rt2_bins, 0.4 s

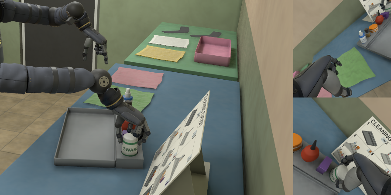R 551 -501 81, 0 -1 -100, 99 -15 1, 42, tips 15 18 124, 24 75 125, 6 76 125, -10 42 56, -22 42 51. L 505 53 172, 0 0 -100, -91 42 0, 54, tips 15 0 124, 15 -94 127, 7 -44 75, -10 -40 66, -21 -39 60. Base. Camera 286 -1568 669, 25 89 -37, 97 -24 9

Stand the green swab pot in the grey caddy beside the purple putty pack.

0 132 140 178 128 128 134 104 128 120 128 128 135 128 128 135 128 128 128 130 128 127 130 128 128 128 128 128 128 130 128 125 128 128 128 128 129 127 127 127 128 128 128 128 127 128 128 128
